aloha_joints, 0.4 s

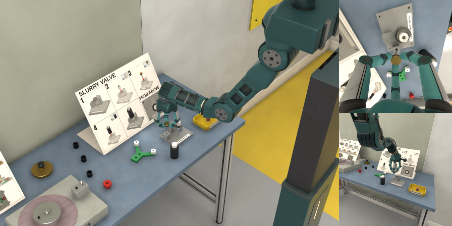R joints -6 21 68 -34 -67 -119, 545 -10 95, 1 0 -100, -67 74 0, 21, tips 0 -18 152, 17 10 152, -16 9 152. Torso joints 835. Base. Camera -454 1200 1497, 48 -59 -65, -78 -63 0
[-0.100, 0.372, 1.186, -0.597, -1.165, -2.070, 0.14, 0.000, -0.018, 0.152, 0.017, 0.010, 0.152, -0.016, 0.009, 0.152, 0.835, 0.000, 0.000, 0.000]

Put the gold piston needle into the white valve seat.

[-0.060, 0.330, 1.498, -0.534, -1.374, -2.258, 0.04, 0.000, -0.009, 0.148, 0.003, 0.002, 0.145, -0.003, 0.002, 0.146, 0.835, 0.000, 0.000, 0.000]
